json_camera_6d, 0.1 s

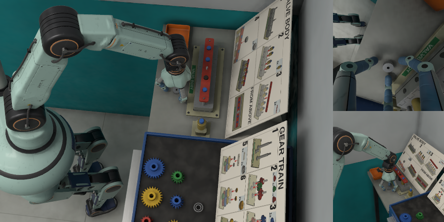R 35 -73 1609, 4 41 91, 99 8 -8, 53, tips 0 -35 146, 30 17 146, -30 17 146. Base. Camera 1458, -4 -41 -91
{"arm": {"position": [0.035, -0.073, 1.609], "rotation": [0.110, -0.909, 0.402, 0.993, 0.084, -0.081], "gripper": 0.053, "thumb": [0.000, -0.035, 0.146], "index": [0.030, 0.017, 0.146], "middle": [-0.030, 0.017, 0.146]}, "base": [0.000, 0.000, 0.000]}

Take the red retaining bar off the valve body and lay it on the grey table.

{"arm": {"position": [0.035, -0.073, 1.609], "rotation": [0.110, -0.909, 0.402, 0.993, 0.084, -0.081], "gripper": 0.056, "thumb": [0.000, -0.036, 0.146], "index": [0.031, 0.018, 0.146], "middle": [-0.032, 0.018, 0.146]}, "base": [0.000, 0.000, 0.000]}
